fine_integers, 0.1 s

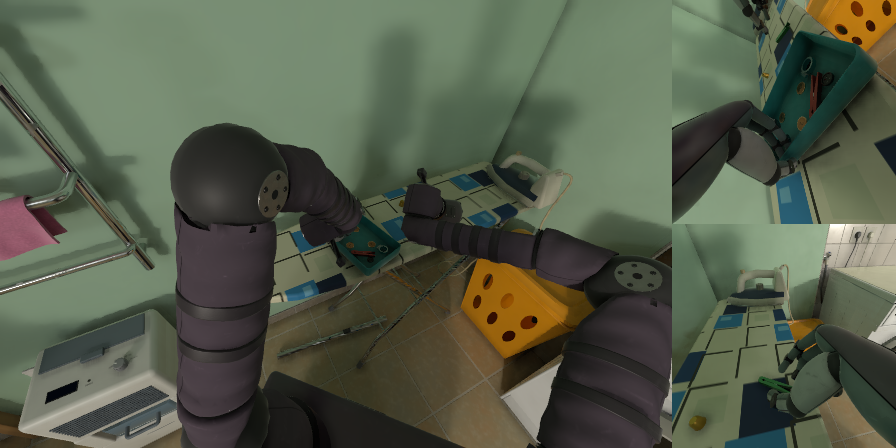R 742 -61 852, 54 18 -82, 30 -95 -1, 15, tips 15 19 140, 15 64 140, 7 35 79, -9 32 70, -22 32 62. L 569 219 812, 25 40 -88, -85 53 0, 0, tips 15 -33 140, 21 -48 140, 4 -47 140, -13 -47 137, -27 -45 121. Camera 49 27 1448, 66 23 -72, 33 -94 0
74226,-6123,85154,-28747,-4451,-8996,1509,1476,1950,13978,1501,6446,14041,661,3472,7934,-864,3200,6982,-2211,3190,6220,56860,21872,81246,-13103,23572,3286,0,1504,-3306,13987,2107,-4782,14025,410,-4697,14027,-1303,-4724,13659,-2728,-4545,12072

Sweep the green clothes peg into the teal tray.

74473,-6184,84859,-28743,-4464,-8992,1507,1490,1990,13899,1501,6449,14038,657,3477,7873,-863,3199,6991,-2211,3175,6206,56874,21867,81229,-13119,23556,3287,57,1570,-3997,13798,2072,-4583,13901,456,-4202,13748,-1273,-4574,13587,-2728,-4620,12072
